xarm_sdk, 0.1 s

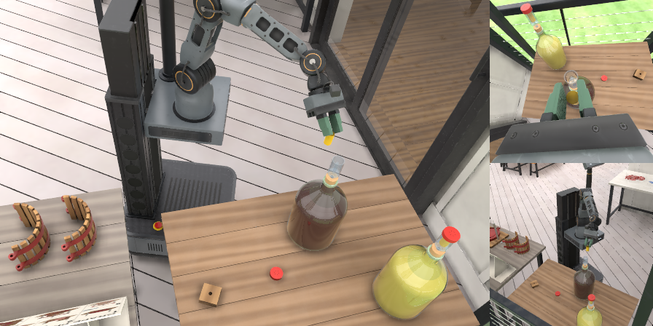R 488 -336 1172, 39 -70 -59, -87 -49 0, 21. Base. Camera 231 -1204 2057, 2 63 -78, 99 7 9
arm.set_servo_cartesian([487.8, -335.7, 1172.4, -179.8, -53.7, -60.9])
arm.set_gripper_position(194)
base.move(0.0, 0.0, 0.0)

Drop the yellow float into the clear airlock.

arm.set_servo_cartesian([494.0, -339.1, 1177.3, -179.3, -53.9, -60.6])
arm.set_gripper_position(160)
base.move(0.2, 0.0, 0.0)
